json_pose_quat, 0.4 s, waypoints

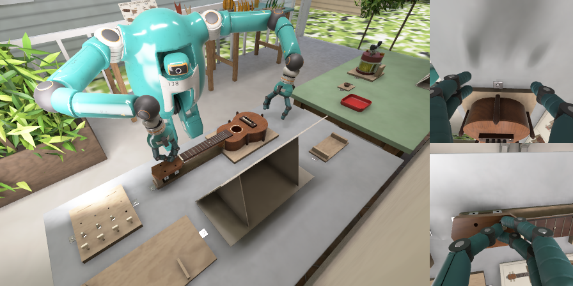R 449 -218 84, -2 12 -99, -8 99 12, 0, tips 0 -5 144, 12 8 146, -12 -1 143. L 426 344 57, 1 -28 -96, 100 5 -1, 89, tips 0 54 145, 12 -53 147, -12 -53 147. Base. Camera 995 -346 646, -63 38 -68, 54 84 -3
{"right": {"position": [0.449, -0.218, 0.084], "rotation": [0.008, 0.041, -0.997, -0.058], "gripper": 0.000, "thumb": [0.000, -0.005, 0.144], "index": [0.012, 0.008, 0.146], "middle": [-0.012, -0.001, 0.143]}, "left": {"position": [0.426, 0.344, 0.057], "rotation": [0.101, 0.682, 0.717, -0.101], "gripper": 0.089, "thumb": [0.000, 0.054, 0.145], "index": [0.012, -0.053, 0.147], "middle": [-0.012, -0.053, 0.147]}, "base": [0.000, 0.000, 0.000]}

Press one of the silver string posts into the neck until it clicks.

{"right": {"position": [0.450, -0.218, 0.075], "rotation": [0.009, 0.040, -0.997, -0.058], "thumb": [0.000, 0.016, 0.131], "index": [0.012, -0.012, 0.137], "middle": [-0.012, -0.011, 0.137]}, "left": {"position": [0.427, 0.344, 0.056], "rotation": [0.103, 0.682, 0.717, -0.101], "gripper": 0.088, "thumb": [0.000, 0.053, 0.146]}}
